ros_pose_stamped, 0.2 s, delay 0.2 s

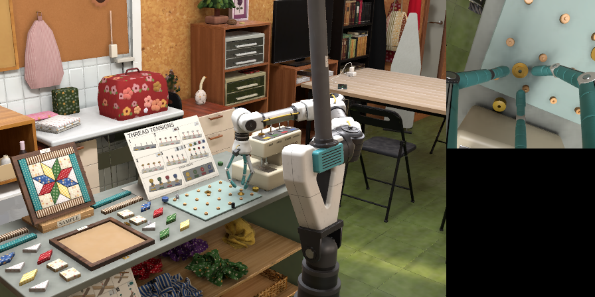R 573 -231 815, 0 0 -100, 100 -8 0, 38, tips 0 -25 200, 22 13 199, -22 13 199. Base. Camera -893 1388 1717, 66 -68 -32, -71 -70 1
pose: {position: {x: 0.5725, y: -0.2312, z: 0.8153}, orientation: {x: -0.734, y: -0.680, z: 0.000, w: 0.000}}
gripper: {position: 0.0376}
thumb: {thumb_x: 0.0000, thumb_y: -0.0254, thumb_z: 0.1995}
index: {index_x: 0.0217, index_y: 0.0126, index_z: 0.1992}
middle: {middle_x: -0.0215, middle_y: 0.0127, middle_z: 0.1993}
base: {forward: 0.0000, left: 0.0000, turn_left: 0.000}

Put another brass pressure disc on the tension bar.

pose: {position: {x: 0.5716, y: -0.2316, z: 0.7962}, orientation: {x: -0.734, y: -0.680, z: 0.000, w: 0.000}}
gripper: {position: 0.0372}
thumb: {thumb_x: 0.0000, thumb_y: -0.0252, thumb_z: 0.1995}
index: {index_x: 0.0214, index_y: 0.0126, index_z: 0.1992}
middle: {middle_x: -0.0214, middle_y: 0.0129, middle_z: 0.1994}
base: {forward: 0.0000, left: -0.0001, turn_left: 0.000}
